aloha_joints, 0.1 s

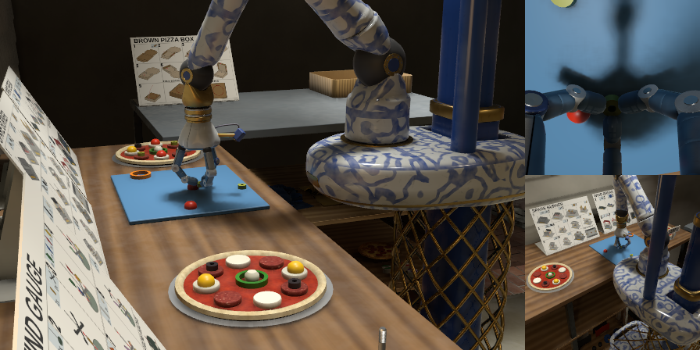R joints -6 38 -29 120 36 31 -92, 434 -122 30, 0 0 -100, 74 68 0, 14, tips 0 -15 132, 13 7 132, -13 7 132. Torso joints 522. Base. Camera 743 1281 459, -30 -91 -27, -95 31 -1
[-0.111, 0.671, -0.506, 2.092, 0.629, 0.535, -1.601, 0.10, 0.000, -0.015, 0.132, 0.013, 0.007, 0.132, -0.013, 0.007, 0.132, 0.522, 0.000, 0.000, 0.000]

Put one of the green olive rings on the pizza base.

[-0.137, 0.636, -0.538, 2.092, 0.593, 0.572, -1.570, 0.00, 0.000, -0.011, 0.129, 0.006, 0.004, 0.128, -0.006, 0.004, 0.128, 0.522, 0.000, 0.000, 0.000]
